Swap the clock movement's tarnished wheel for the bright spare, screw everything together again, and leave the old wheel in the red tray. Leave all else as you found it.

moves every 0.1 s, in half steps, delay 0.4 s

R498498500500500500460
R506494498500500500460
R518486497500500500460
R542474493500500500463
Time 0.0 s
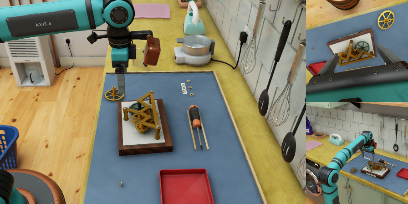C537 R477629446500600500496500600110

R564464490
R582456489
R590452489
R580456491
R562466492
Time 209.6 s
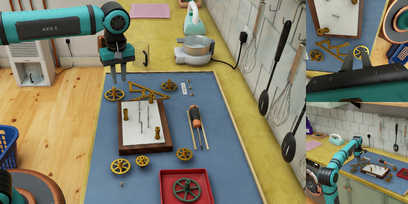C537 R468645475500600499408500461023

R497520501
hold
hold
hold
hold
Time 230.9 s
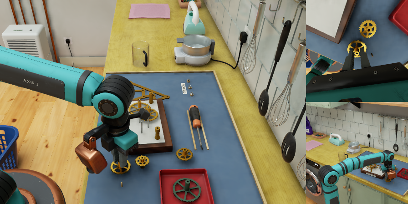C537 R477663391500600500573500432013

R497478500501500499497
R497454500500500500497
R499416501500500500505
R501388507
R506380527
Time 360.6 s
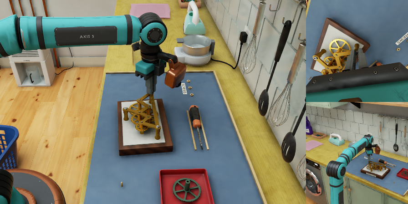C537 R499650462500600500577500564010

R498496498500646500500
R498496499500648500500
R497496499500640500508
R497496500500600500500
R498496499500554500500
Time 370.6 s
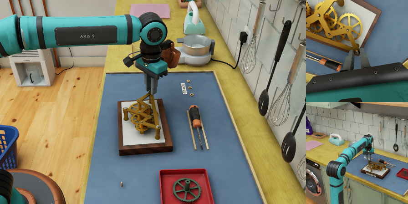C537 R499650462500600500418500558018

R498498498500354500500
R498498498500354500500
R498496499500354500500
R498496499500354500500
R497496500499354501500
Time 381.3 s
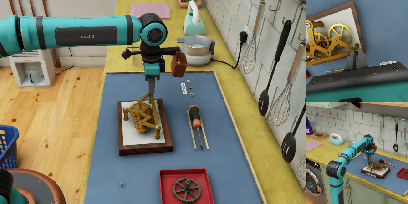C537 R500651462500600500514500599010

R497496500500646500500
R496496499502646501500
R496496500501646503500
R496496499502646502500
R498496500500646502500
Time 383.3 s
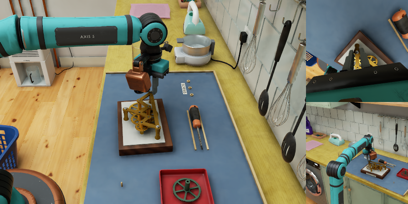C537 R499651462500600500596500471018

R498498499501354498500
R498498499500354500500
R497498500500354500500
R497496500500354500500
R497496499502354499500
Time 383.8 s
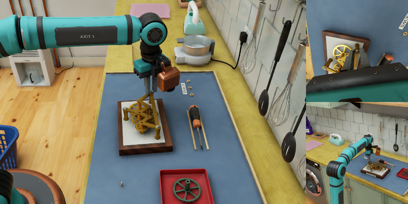C537 R499651462500600500580500560018

R498496498502354500500
R498498498500352500500
R498498498500352500500
R498498499500352500500
R498498499500354500500
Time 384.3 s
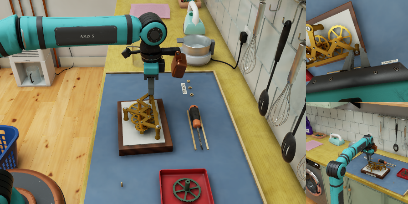C537 R499651462500600500478500598018

R499498498500354500500
R497498499500354500500
R497498499500354500500
R498498500500354500500
R498498500500354500500
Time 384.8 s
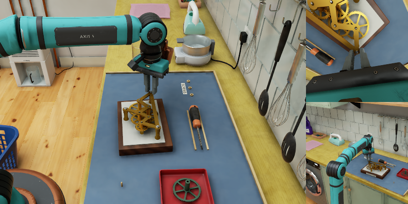C537 R499651462500600500405500530018

R498498499499354502500
R498496499499354502500
R499496499500352500500
R499496498500360500500
R497498499500400500500
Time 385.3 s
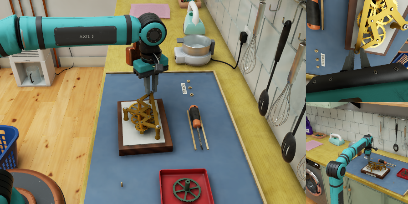C537 R499651462501600500426500433018

R498498498500446500500
hold
R498498498500496500500
hold
hold
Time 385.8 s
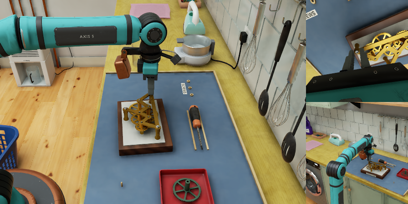C537 R499651462500600500502500400018

hold
R498496500500500500491
hold
hold
hold
R498498500500526500500
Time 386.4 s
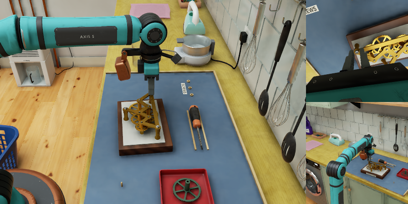C537 R499651462500600500504500400014

R498498500500570500497
R498498500500612500500
R498498498500636500500
R498498499500644500500
R497498499500646500500
R499498498500648500500
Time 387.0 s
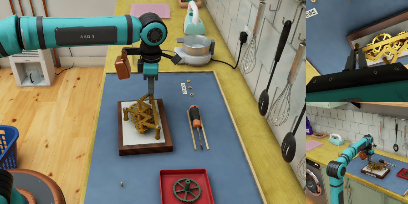C537 R499651462500600500483500401009

R498498499501648498500
R498498499501648498500
R498498499501646498500
R498498498500646500500
R498498498500648500500
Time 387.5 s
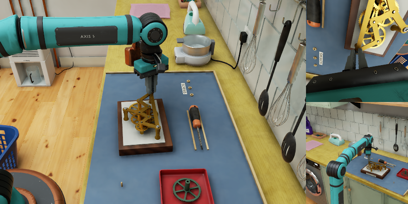C537 R499651462500600500407500463009

R497498499500648500506
R497498499500648500500
R497498500500646500500
R497498498500648500500
R496498499498646499500
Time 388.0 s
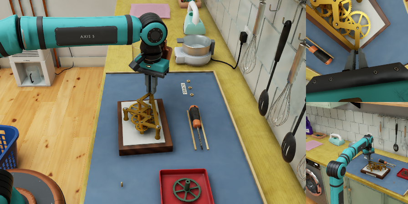C537 R499651462500600500421500562009

R498498500498648500500
R498498500498646500500
R500498498500648500500
R497498499500646500500
R499498498500648500500
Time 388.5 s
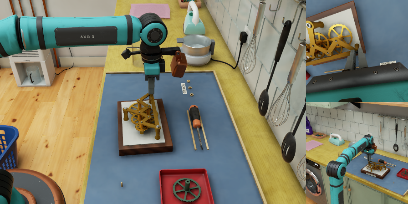C537 R499651462500600500514500599010

R498498499500648500500
R498498499500648500500
R498498499500646500500
R498498500500646502500
R498498498500646502500
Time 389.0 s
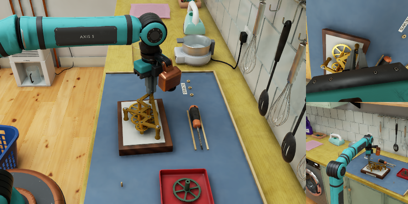C537 R499651462500600500593500538010

R497498499501648502500
R497498499500622500510
R497498500500578500508
hold
hold
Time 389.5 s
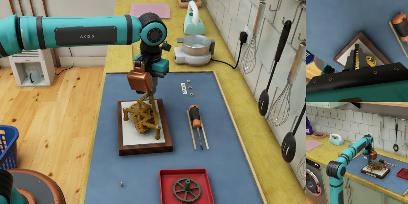C537 R499651462500600500579500439010

hold
R498498499500500500500
hold
hold
hold
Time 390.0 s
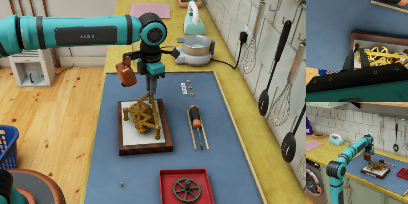C537 R499651462500600500545500411018

R502478496500496500500
R512460495500488500535
R544450489500462500500
R579456483500434500500
R614474476500406500500
R633488474500390500500
R638496473501384499500
R634498473502386499500
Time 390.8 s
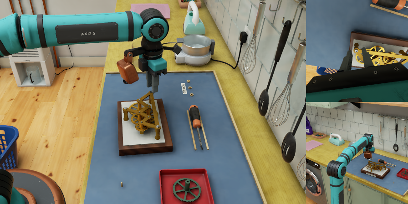C537 R503645461500600500555500416050

R611498475501404497500
R584498482499428498500
R547498488500458498500
hold
R504496498
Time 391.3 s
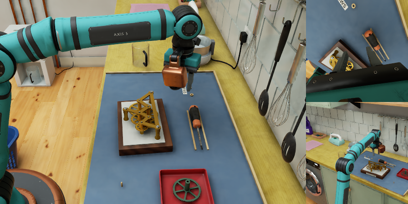C537 R530643456499600501597501477053

hold
hold
hold
hold
R498508496488500500500
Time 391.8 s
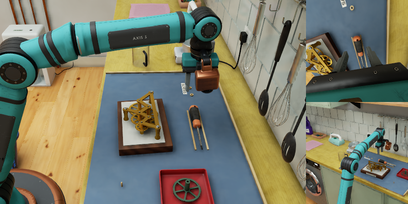C537 R538643454500600500600500503053

R500522494474500499500
R502542492454502499500
R502556490438502498500
R502564490426502499500
R502566488424502499500
R503562488436502499500
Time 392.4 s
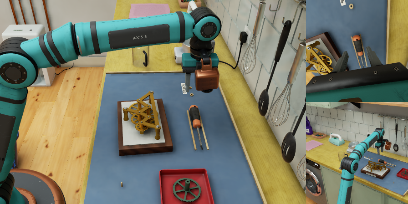C537 R538645454500600492600500502053

R501560486454502499500
R499556486474500498500
R497548486
R497534490
R496518494500500500460
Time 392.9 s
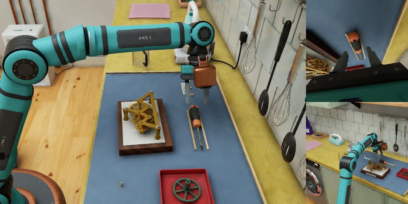C537 R539657452500587451600500501053

R498508498500500500460
R498500498500500500460
R498498498500500500467
hold
hold
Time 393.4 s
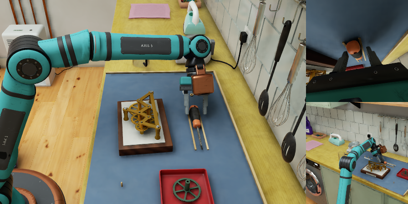C537 R539667450501581441600500501053

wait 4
R500480498
R498458498
R498422498
R496394498
R494372496502502498500
R491366491506504496500
